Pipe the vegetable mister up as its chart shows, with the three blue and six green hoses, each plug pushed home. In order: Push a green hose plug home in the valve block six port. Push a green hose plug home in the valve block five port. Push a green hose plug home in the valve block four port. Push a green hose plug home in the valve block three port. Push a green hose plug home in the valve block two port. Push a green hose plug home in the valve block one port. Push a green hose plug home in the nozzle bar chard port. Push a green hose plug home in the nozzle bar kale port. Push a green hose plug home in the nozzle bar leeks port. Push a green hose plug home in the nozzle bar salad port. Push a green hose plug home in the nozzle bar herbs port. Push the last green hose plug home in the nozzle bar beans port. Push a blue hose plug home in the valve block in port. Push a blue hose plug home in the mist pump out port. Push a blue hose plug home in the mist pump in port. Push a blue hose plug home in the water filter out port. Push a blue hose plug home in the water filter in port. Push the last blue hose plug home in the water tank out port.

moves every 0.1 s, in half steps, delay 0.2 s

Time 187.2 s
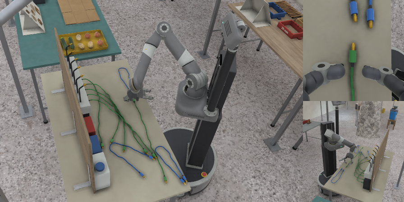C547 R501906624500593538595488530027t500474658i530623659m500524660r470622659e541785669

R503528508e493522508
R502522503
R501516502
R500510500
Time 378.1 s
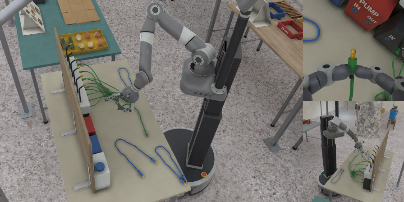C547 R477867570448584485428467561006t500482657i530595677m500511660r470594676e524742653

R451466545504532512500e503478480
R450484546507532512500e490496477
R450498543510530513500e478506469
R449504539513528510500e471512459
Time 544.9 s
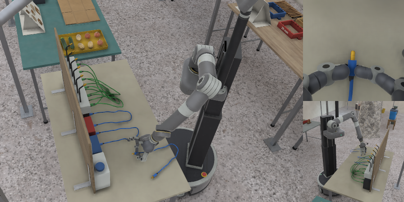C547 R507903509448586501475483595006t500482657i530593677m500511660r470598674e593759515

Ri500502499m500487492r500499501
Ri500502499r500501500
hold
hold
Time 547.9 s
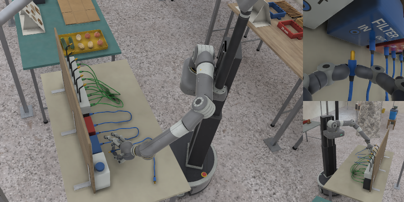C547 R471899507428558538476427564007t500482657i530594676m500512661r470595676e591794513

R484504499515502503500t500513492i500494503m500480488r500494503
R493502500507500502500t500510494m500485492
Rt500509494i500498501m500487492r500498501
R500498500i500502499r500502499
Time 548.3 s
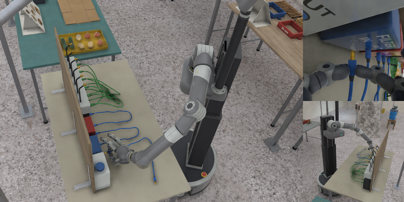C547 R466900507427549548480417552007t500482657i530591678m500512661r470591677e582806517

hold
R497500500i500503499r500503499
R490502503498498501500
R482504506500498503500
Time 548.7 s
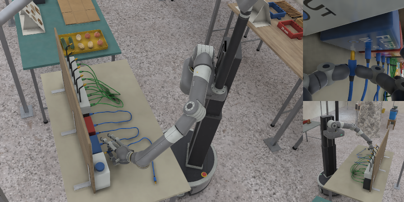C547 R466900507427548548480417552007t500482657i530592677m500512661r470592677e582807517

R482502503
R486500498i500501499r500501499
R489500496
R492500496
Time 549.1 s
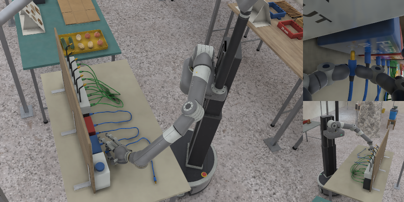C547 R462901507426547548480417552007t500482657i530593677m500512661r470594677e580808518

R493500498
R493500498
R495498496
R496496495500498500500
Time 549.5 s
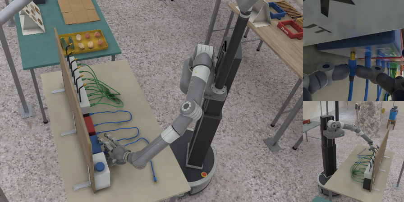C547 R461901506426547548480417552007t500482657i530594676m500512661r470594676e578809519

R498496494t500511493m500484491
R500494493t500513492m500481488
R500494493t500515491m500478486
R498494491t500516489m500475483
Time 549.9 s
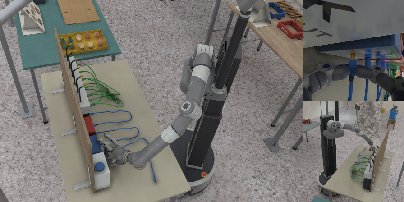C547 R460900505426547547480417552007t500482657i530594676m500512661r470594676e577809519

R495496494t500518488m500472481
R492496493t500519487m500471480
R490496493
R490498493
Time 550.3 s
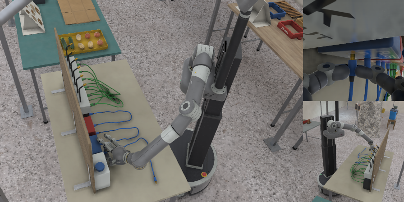C547 R460900505426548548480417552007t500482657i530594676m500512661r470594676e576809519

R494498495
hold
hold
R498498497t500510494m500484491
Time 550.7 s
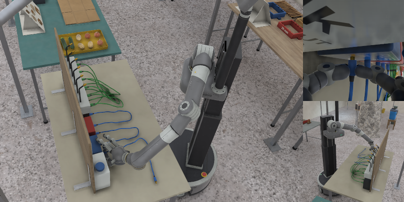C547 R459900505426548548480417552007t500482657i530594676m500512661r470594676e575810519

R500498497t500499500m500499500
Rt500498500m500501500
Rt500497500m500503500
R500500503498494504500t500496500m500504500
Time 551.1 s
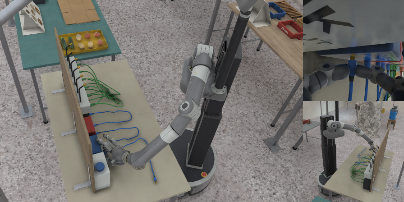C547 R459900504426547547480417552008t500481658i530594676m500512661r470594676e576810519

R500502507496488508500t500495500i500509496m500508499r500509496
R503502508496484511500t500498500i500516491m500506499r500516491
R502502509496484511500t500501500i500517491r500517491e544504492
Ri500516490m500501500r500516490
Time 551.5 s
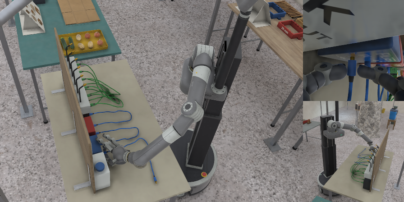C547 R459900505421545542480417552018t500477657i530599674m500518661r470599674e580810518

R501502502i500512491r500513491
R500500500500498500500i500511491r500511491
Ri500508493m500495500r500508493
hold
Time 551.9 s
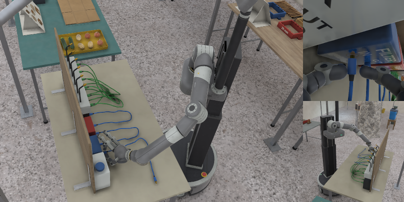C547 R459901506417543536480417552019t500478657i530618662m500520660r470619662e585810517

Ri500503498m500494499
Rm500494499
Rm500495500
Ri500499501m500499500
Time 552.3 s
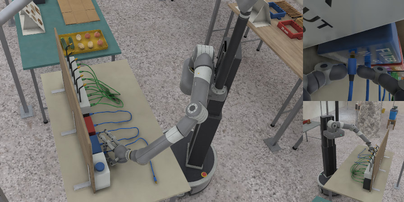C547 R459901506417543536480417552013t500478658i530625656m500515660r470625657e586810517

Rt500508496i500496503m500490493r500496504
Rt500515492i500493506m500479486r500494505
Rt500519489i500493506m500473480r500493506
Ri500492506r500492506
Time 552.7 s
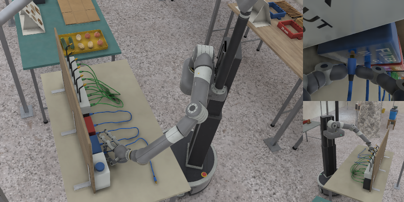C547 R459901506417543536480417552009t500479657i530623659m500512659r470623658e586810517

Rt500518490i500492506m500472481r500492506
Ri500492506r500492506
R500500500i500492505r500492505
R496500498i500492505m500471480r500492505
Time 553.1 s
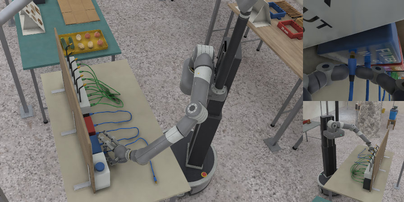C547 R459901506417543536480417552008t500481657i530613666m500512659r470614666e585810517

R492498496i500492505r500492505e486496501
R488498494i500492505r500492505e478492501
R486498491i500493504r500492504e476496501
R483498491e480500503
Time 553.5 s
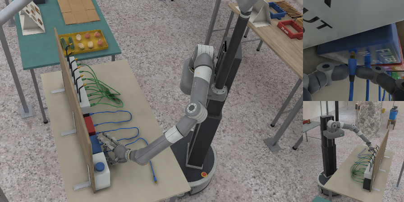C547 R459901506417543536480417552008t500481657i530604672m500512659r470604672e585810517

R480498490r500496502e481502505
R477498490r500496501
R481498492
R481498492
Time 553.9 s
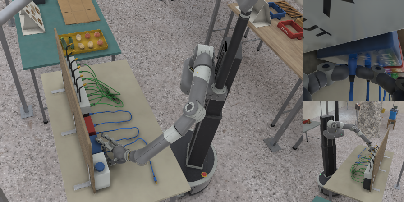C547 R457901505417543536480417552008t500482656i530598675m500513659r470597675e582809518

hold
hold
R494496495
R504496499
R506498501
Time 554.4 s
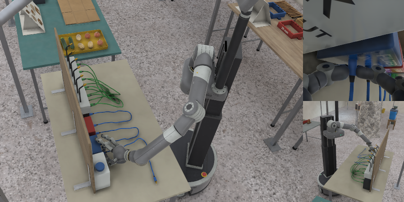C547 R457901505417543536480417552008t500482656i530598675m500513659r470594676e581810518

hold
hold
Rt500509495m500484491
R501500502t500500499m500499500
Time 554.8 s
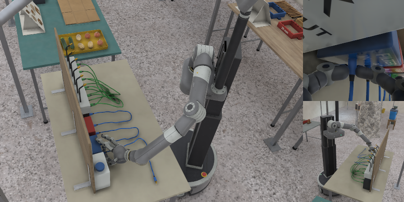C547 R458901505417543536480417552008t500481657i530598675m500512660r470594676e582809517

Rt500498500m500501500
R500500500t500498500m500502500
Rt500497500m500503500
Rt500492501i500507496m500510499r500509496
Rt500492500i500515491m500511499r500519490
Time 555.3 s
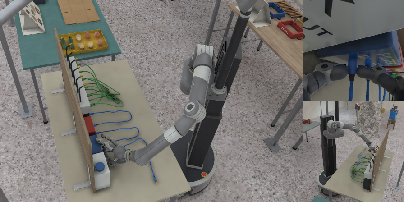C547 R458901505417543536480417552013t500479657i530598675m500515660r470594676e582809517

Rt500497501i500516490m500507500
Ri500515490m500502500r500519488
Ri500512490r500512491
Rt500501500i500509492m500499500r500510492
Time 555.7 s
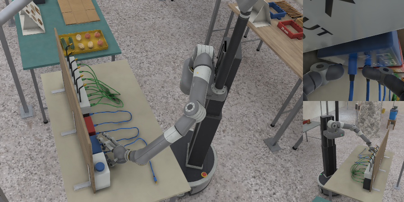C547 R458901505417543536480417552028t500473658i530613667m500524660r470611667e583809517

Rt500501500i500506495
R498500501r500503497
Ri500501499r500505496
R503498500
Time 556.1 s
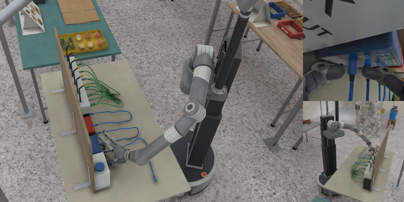C547 R458901505417543536480417552026t500474658i530624657m500524660r470621661e583809517

R508498501
R520494500i500504496
R533486497496500498500i500505496
R543476490490500497500
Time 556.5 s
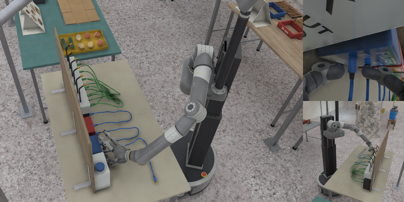C547 R459900505417543536480417552026t500474658i530620661m500524660r470623659e583808517

R548468484489502496500
R542472483489502496500i500501499
R527478487492500496500
R515488493
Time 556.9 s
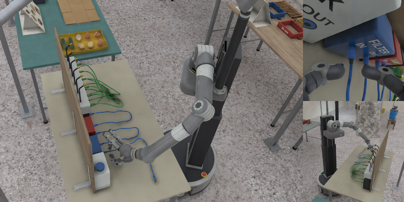C547 R468895502418547533478422558026t500474658i530625657m500523660r470623658e592801514

hold
R500498500
hold
hold
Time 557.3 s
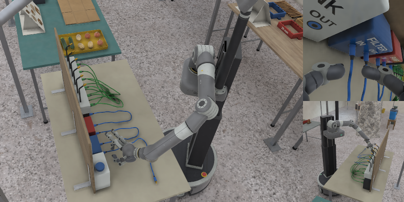C547 R471893501419549532477423560026t500474658i530625657m500523660r470623658e596796513

hold
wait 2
R500498500e502500499
Re506500498
Re505504496
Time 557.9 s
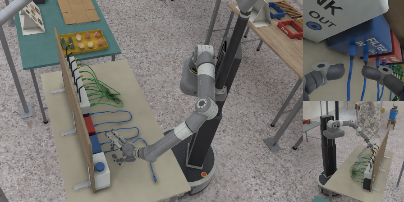C547 R471893501419549532477423560026t500474658i530625657m500523660r470623658e595796513

Re508504497
Re509506498
Re509506498
Re508506497
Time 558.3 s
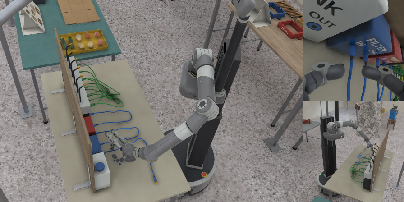C547 R471893501419549532476423560026t500474658i530625657m500523660r470623658e596796512

Re506508498
Re507508500
R501500502e506508501
hold
